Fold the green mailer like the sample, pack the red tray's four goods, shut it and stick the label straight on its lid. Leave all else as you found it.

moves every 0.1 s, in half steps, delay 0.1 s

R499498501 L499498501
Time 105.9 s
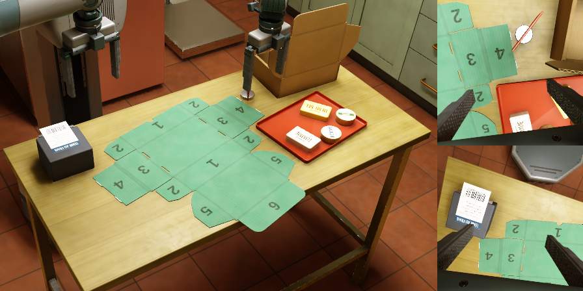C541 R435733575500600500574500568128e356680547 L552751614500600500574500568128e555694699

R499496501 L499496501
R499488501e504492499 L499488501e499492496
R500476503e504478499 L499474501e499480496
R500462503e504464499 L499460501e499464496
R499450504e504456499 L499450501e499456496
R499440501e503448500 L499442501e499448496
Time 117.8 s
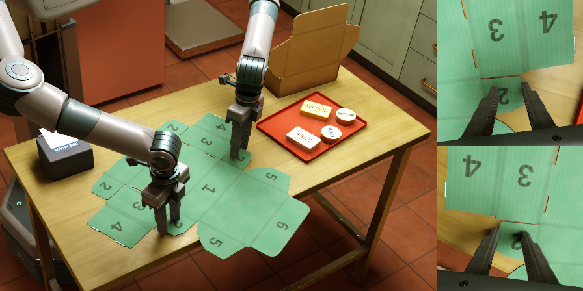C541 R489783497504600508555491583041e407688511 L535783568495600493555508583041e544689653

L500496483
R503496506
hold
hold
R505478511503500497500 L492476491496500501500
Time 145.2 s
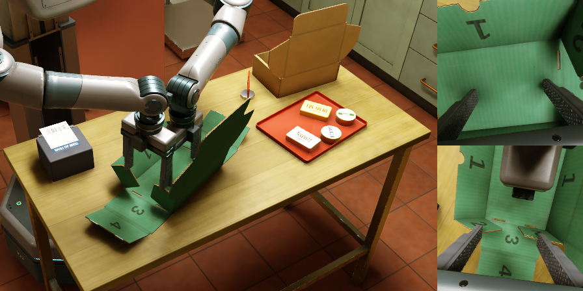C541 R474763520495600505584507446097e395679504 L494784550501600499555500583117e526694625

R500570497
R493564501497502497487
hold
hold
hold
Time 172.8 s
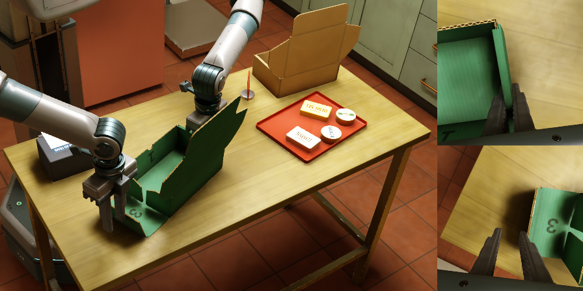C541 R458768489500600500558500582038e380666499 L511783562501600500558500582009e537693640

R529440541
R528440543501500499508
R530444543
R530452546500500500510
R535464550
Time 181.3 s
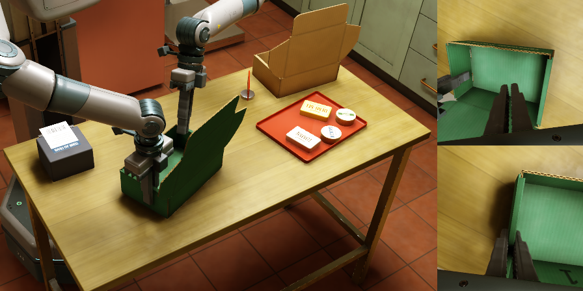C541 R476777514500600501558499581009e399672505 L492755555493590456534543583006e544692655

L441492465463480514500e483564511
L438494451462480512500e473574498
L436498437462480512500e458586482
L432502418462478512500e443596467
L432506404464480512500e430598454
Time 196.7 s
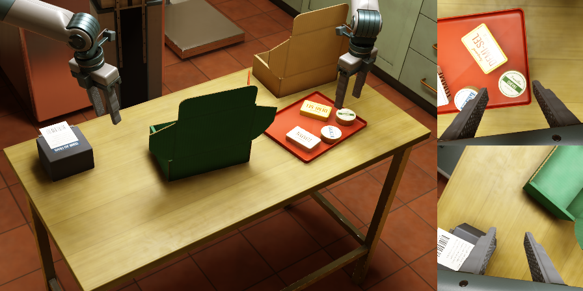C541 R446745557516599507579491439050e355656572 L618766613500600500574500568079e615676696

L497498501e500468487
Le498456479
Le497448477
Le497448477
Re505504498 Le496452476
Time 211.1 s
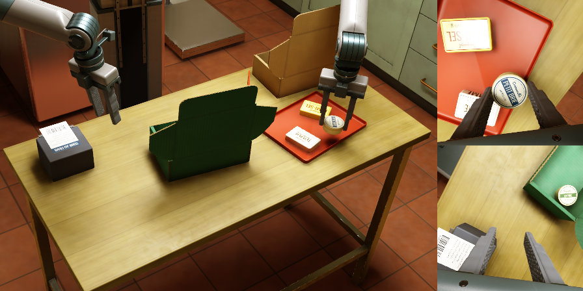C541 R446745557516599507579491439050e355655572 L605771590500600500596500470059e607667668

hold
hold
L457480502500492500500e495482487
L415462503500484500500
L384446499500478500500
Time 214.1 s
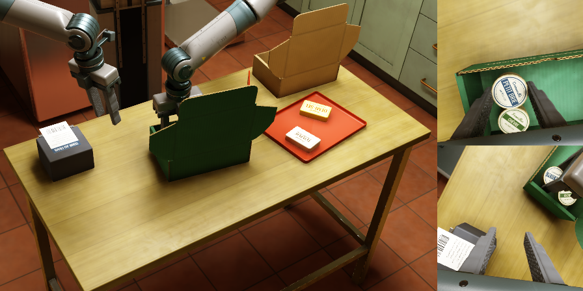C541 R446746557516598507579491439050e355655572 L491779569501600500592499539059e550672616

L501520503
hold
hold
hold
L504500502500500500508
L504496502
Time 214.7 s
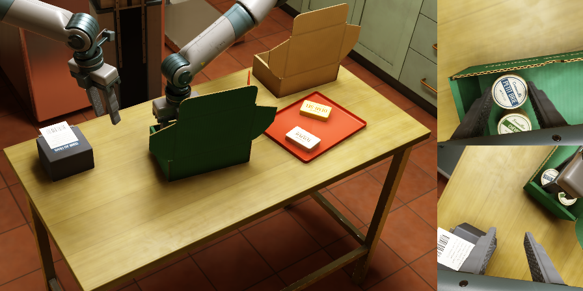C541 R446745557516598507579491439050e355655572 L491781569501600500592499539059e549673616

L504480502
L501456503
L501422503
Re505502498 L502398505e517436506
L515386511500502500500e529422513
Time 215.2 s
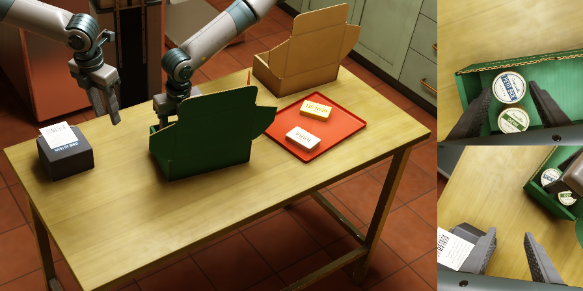C541 R446746557516598507579491439050e355655572 L491773569501600500592499539067e551665617

L533392520500508500508
L565424535502514501500
L592462549502520501509
L610488557502522501500e598482559
L616496558500524500506
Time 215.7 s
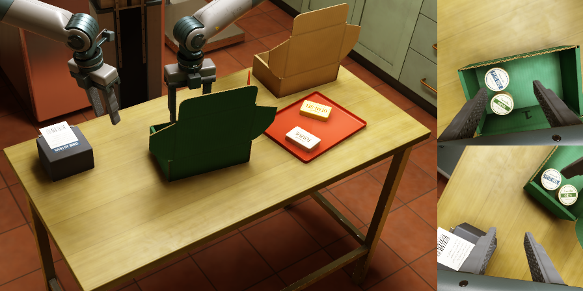C541 R445746557516598507579491439050e355655572 L503756575501600500595500531081e567654625

L615498560500526500500
L615500560500526500506
L614500559500526500500e585496574
L616500560501524498506e580492579
L616500560503524499500e575496581
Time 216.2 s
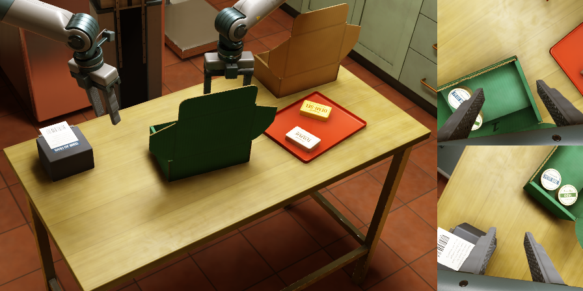C541 R446745557516598507579491439050e355655572 L529756587500600499599500511099e587652642

L616500560503524499504e574500587
L616504558500524500500e569504589
L616506558500526500503e564504591
L614510559500526500500e557508590
L614514559501524498500e550512587
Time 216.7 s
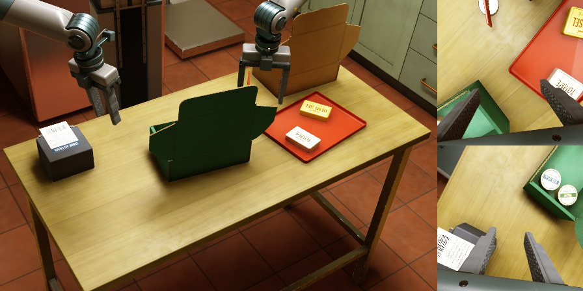C541 R446746557516598507579491439050e355655572 L554757600500600500600500492106e603652663

L612518558501524498500e546514587
L612522558501524498500e540518585
L613524556500526500500
L611526556500526500500e535536591
L610528557501524498500e531542591
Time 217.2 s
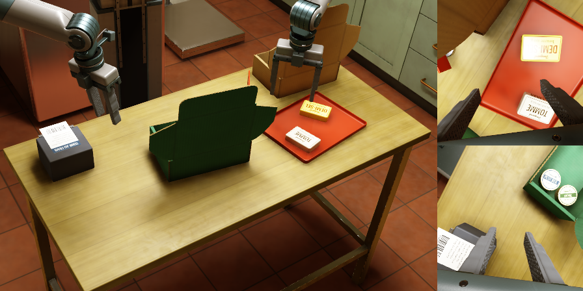C541 R446745557516598507579491439050e355655572 L579762612500600500596500473106e613656684

L605528555501522498500e523534579
L573518538501516498500e512518545
L537508519
L508500506
hold
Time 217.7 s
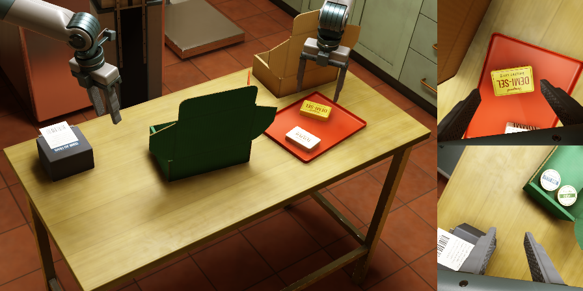C541 R446745557516599507579491439050e355655572 L596766621500600500592500461106e616661695

hold
L503534497498500499497
L508568493
L507582494500500500497
L503566495
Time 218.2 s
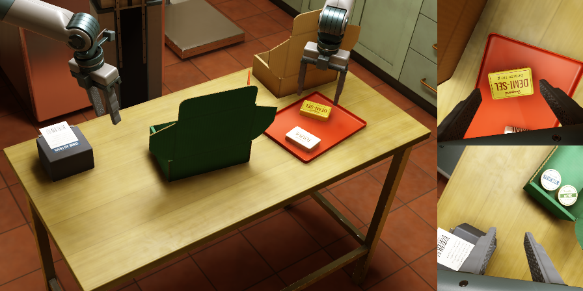C541 R446745557516599507579491439050e355655572 L597773620500600500592500461100e615665692

L500542500500500500497
L499520502
hold
L497500501
hold
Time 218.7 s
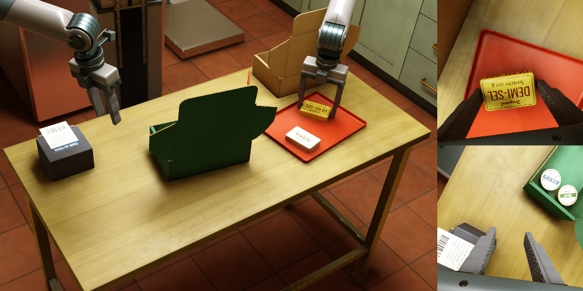C541 R446745557516599507579491439050e355655572 L598781620500600500592500461097e615668690

L499500502498500499497
L499498502
L499498502500500500497
Le497496488
L499498502500500500497
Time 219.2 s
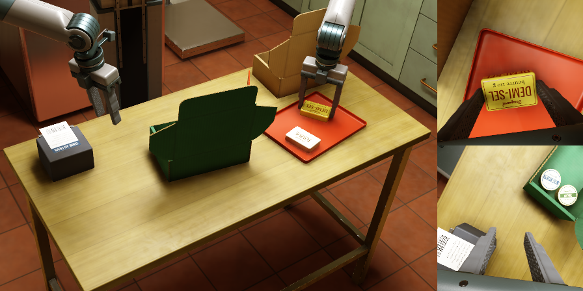C541 R446745557516599507579491439050e355655572 L598781620500600500592500461091e615668690

hold
L497498501500500500497
hold
L499492502
L499482502
L500462500
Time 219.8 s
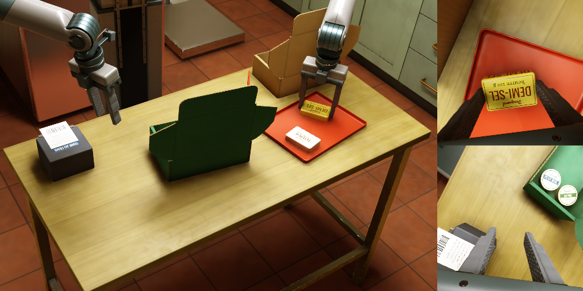C541 R446746557516599507579492439050e355655572 L598780620500600500592500461089e615667690

L497440501
L499438502
L499458502
hold
hold
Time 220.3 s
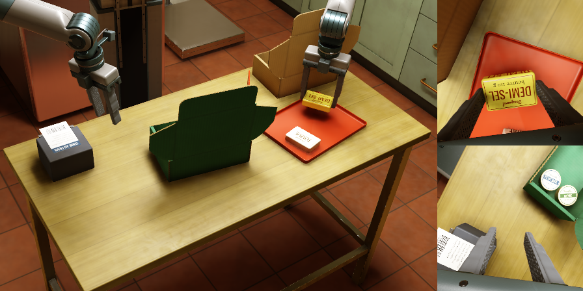C541 R446745557516599507579491439050e355655572 L597771620500600500592500461089e616663693

hold
hold
hold
L466482478500490500500e491490463
L433466454500480500500e483482437
L409454434498472499500e475478416
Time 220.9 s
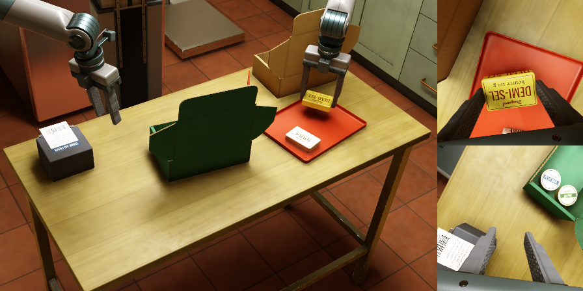C541 R446745557516599507579491439050e355655572 L595770618500600500593500464089e614662689

L404456431501470498500e470482411
L402456431500470500500e468482412
Re503506499 L402458431500472500500e460484405
L402464431499470502500e454486404
L400468430500470500500
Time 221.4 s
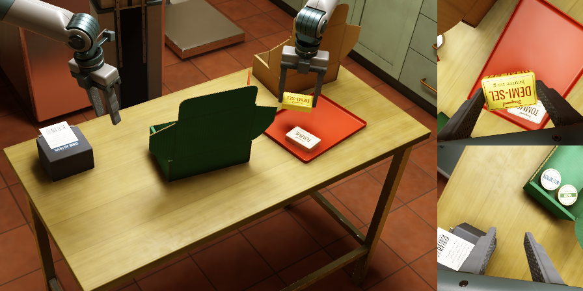C541 R446745557516599507579491439050e355656572 L574761602501600500599499486089e607657669

L400474430500470500500
L398478429500472500500
L399486427497472501500e435500406
L398490429497472501500e430500408
L399494427497470501500e425504410
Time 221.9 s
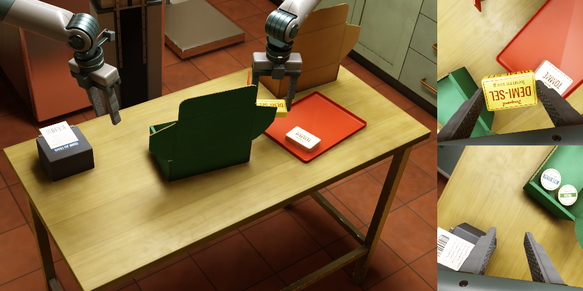C541 R446745557516599507579491439050e355655572 L552756586501600500600499508089e594656649

L399496427500470500500e418510411
L399496427500470500500e415512417
L400500430500472500500e413516422
L407512435497474501500e411524426
L419528443497478501500
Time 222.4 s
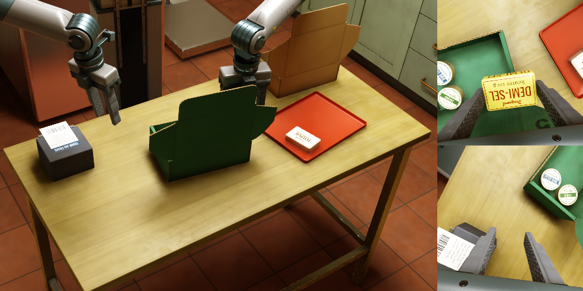C541 R446746557516599507579491439050e355655572 L529756569501600501595499531089e575658631

L447552462497484501500
L473572481
L495582497
L501576503e481550489
L501564503e484540492
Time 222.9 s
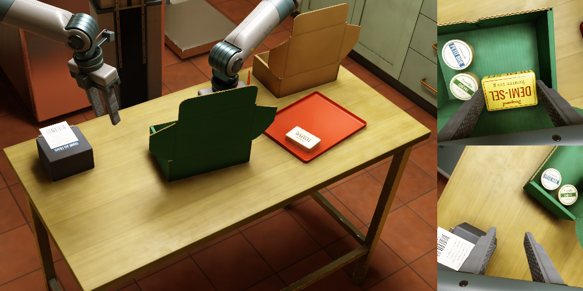C541 R446746557516598507579491439050e355656572 L520770562500600501592500539089e567669625

L501554503e484536492
L501544503e490534498
L501530503e489530495
L501516503
hold
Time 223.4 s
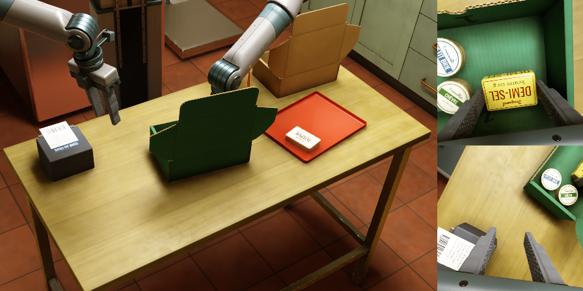C541 R445746557516598507579491439050e355655572 L520781562500600500592500539089e565675624

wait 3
L501498503
L503498503
hold
hold
L504498502500500500508
L502494501
L501478503
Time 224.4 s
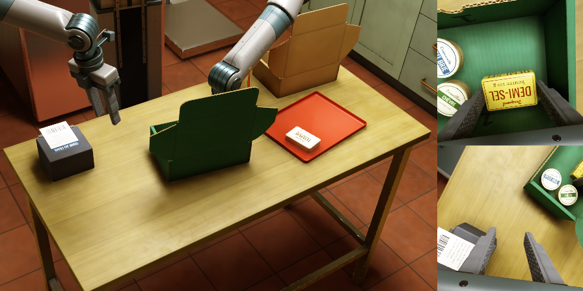C541 R446746557516598507579491439050e355655572 L521782562500600500592500539097e565675624

L501458503
L501426503
L502402505
Re505500498 L513386510500506500500e521430512
L527392519500514500503e532430521
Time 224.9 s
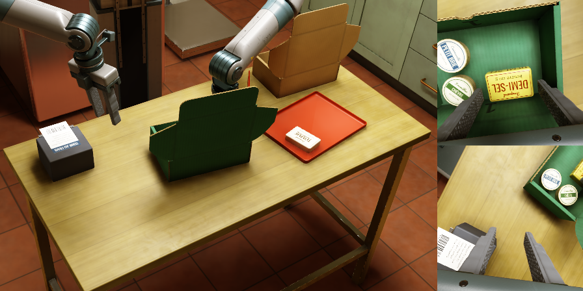C541 R446746557516598507579491439050e355655572 L521768562500600500592500539097e569665626

L550424530500526500500
L571458542502534501500
L584488548503542499500
L588496547502544501500
L586498548500544500500e559496554
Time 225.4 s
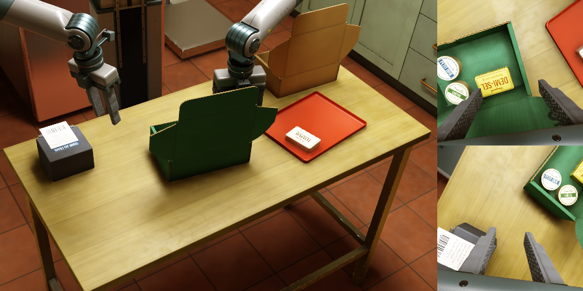C541 R446746557516598507579491439050e355655572 L534756569500600500599500517100e582658636

L585498550500544500504
L585498550500544500500
L586502548501544498500
L585504544501544498500
L585506541500544500503e543504555
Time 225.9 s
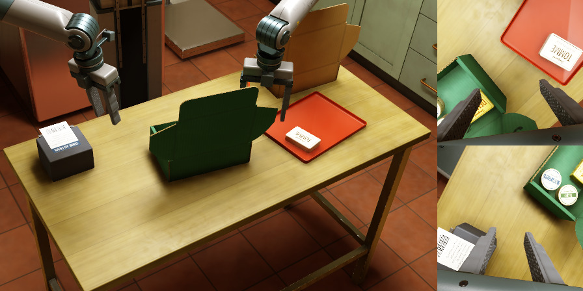C541 R446745557516598507579491439050e355655572 L553756580500600500598500483104e595658650

L583510536500542500500
L582514531500542500500
L579520523501544498500
L578528516501544498500
L575538504500544500500
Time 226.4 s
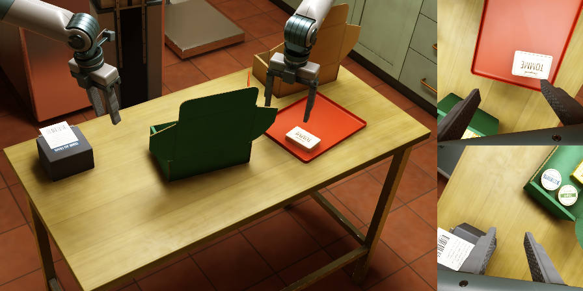C541 R446745557516598507579491439050e355655572 L571759586500600500587500451107e602661660

L569542494500542500500e503530503
L547532493500530500500
L522514495
hold
hold
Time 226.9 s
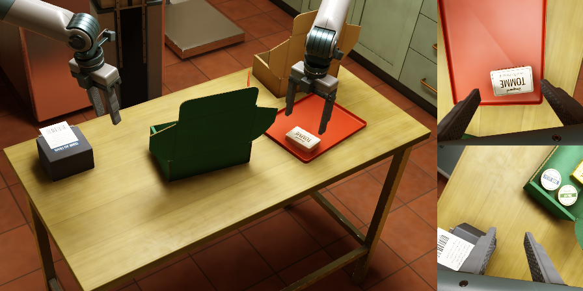C541 R446746557516599507579491439050e355655572 L582766585500600500574500432107e603664661

hold
hold
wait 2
L497498501
hold
hold
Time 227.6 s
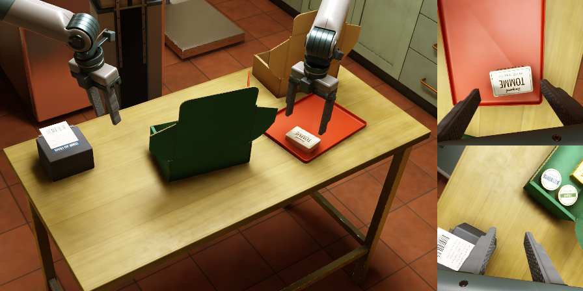C541 R446745557516599507579491439050e355655572 L582766585500600500574500432107e603664661

hold
L503536497498500499497
L508568493
L507582494500500500497
L504566495
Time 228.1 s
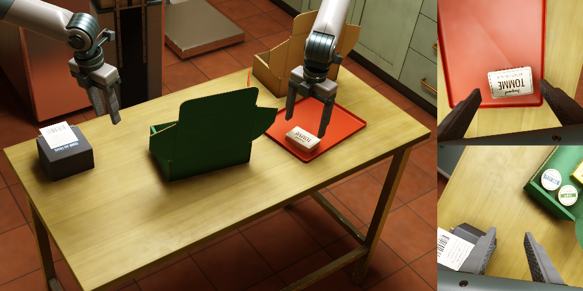C541 R446745557516599507579491439050e355655572 L583774584500600500574500432101e601670659

L500542500500498500497e487522485
Re503508499 L499522502e490510489
L498508504498500499500e496506494
hold
L499498502
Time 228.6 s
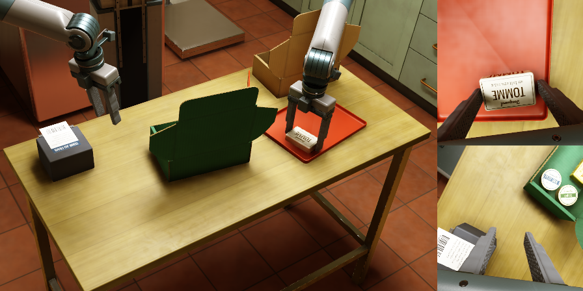C541 R446746557516599507579491439050e355656572 L583782584500600500574500433098e600673658

L502496501500500500497
hold
L499498502500500500497
hold
L499498502500500500497
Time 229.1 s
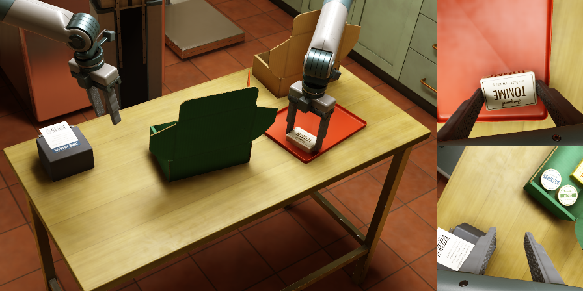C541 R446745557516598507579491439050e355656572 L583781584500600500574500432092e600673658

hold
L499498502500500500497
hold
L499496502
L499488502
L501474503
L501450503
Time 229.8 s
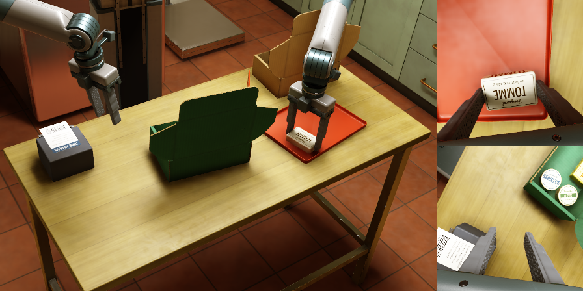C541 R446746557516599507579491439050e355656572 L583781584500600500574500432090e601673658

L499434502
L497444503
L498470504
hold
hold
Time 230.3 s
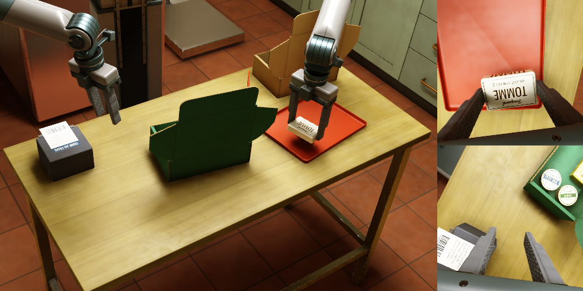C541 R446745557516598507579491439050e355656572 L583771584500600500574500432090e602668660

hold
L499498502
L486484507500492500500
L463460514500476500500e501472498
L441440517500462500500e497456497
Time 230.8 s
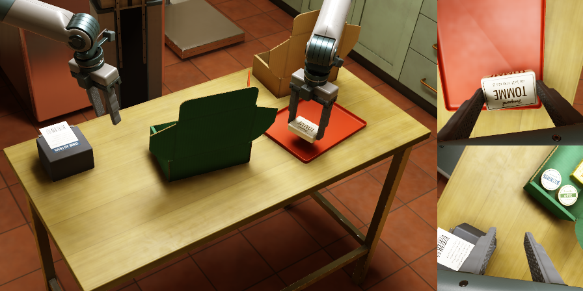C541 R446746557516599507579491439050e355656572 L582770584500600500576500434090e602666660

L428436517500456500500
L419446513500454500500
L413456506500454500500
L409468497500454500500
L402476492502456501500
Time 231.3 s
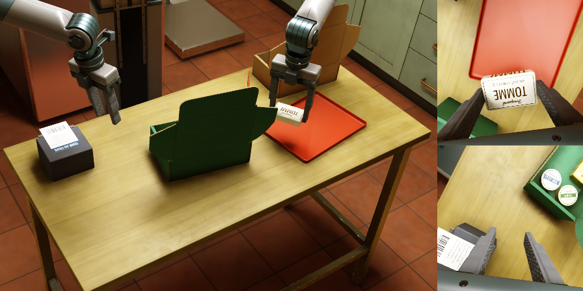C541 R446745557516598507579491439050e355656572 L565759587501600499593499463090e600658657

L399484489502454501500e458488443
L395490484500454500500
L394494482500454500500
L394498482499456502500
L394498482499454502500
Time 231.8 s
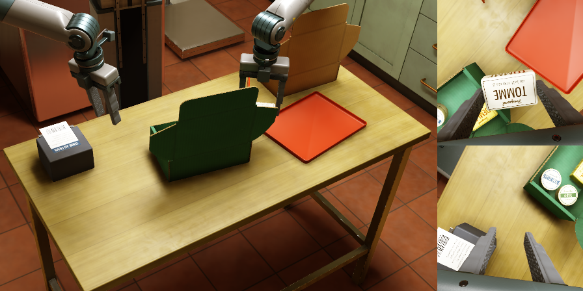C541 R446746557516599507579491439050e355656572 L543756583501600500600499497090e590657644

L394498482499454502500e438502438
L394502482500454500500e429504434
L397510481500456500500e429510439
L415532485499464502500e439526450
L444560492499478502500
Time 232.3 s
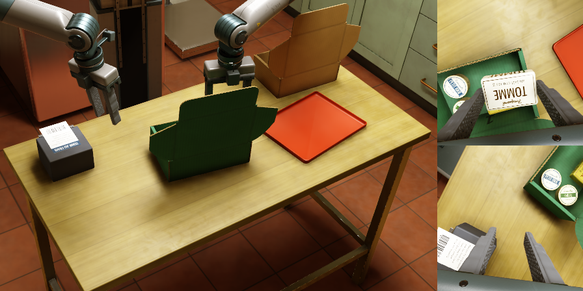C541 R446746557516598507579491439050e355656572 L519758578501600500595499532090e575658631

L477580498499488502500
L493582501
L501576503
L501566503
L501552503
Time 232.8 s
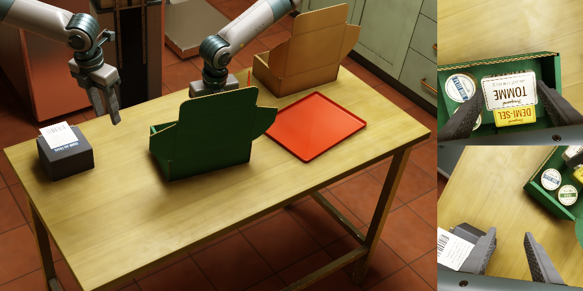C541 R446745557516598507579491439050e355656572 L515775577500600500592500539090e572670628

L501538503e489524495
L501524503
hold
L501504503
hold
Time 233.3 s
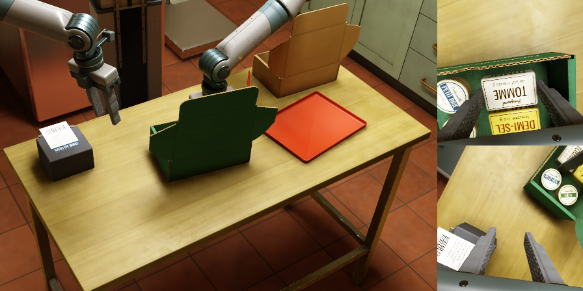C541 R445746557516598507579491439050e355656572 L514782577500600500592500539090e570673627

hold
L501498503500500500508
L501494503
L501478503
L501456503
